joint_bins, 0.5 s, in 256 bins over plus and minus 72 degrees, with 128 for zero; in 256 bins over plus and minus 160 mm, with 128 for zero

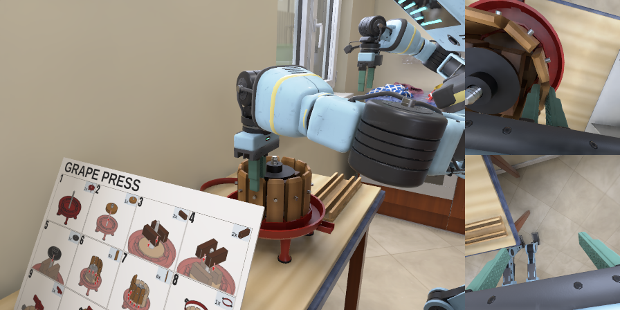R joints 152 55 -93 100 -67 109 -131, 466 -310 1114, 0 0 -100, 0 -100 0, 110. L joints 140 68 -101 98 99 -96 -150, 495 420 975, 0 -1 -100, -1 100 -1, 11. Torso joints 367. Base. Camera 149 1008 1264, 55 -78 -31, -82 -57 -1

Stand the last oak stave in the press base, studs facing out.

128 128 128 128 128 128 128 255 129 128 129 127 129 126 129 52 128 128 128 128
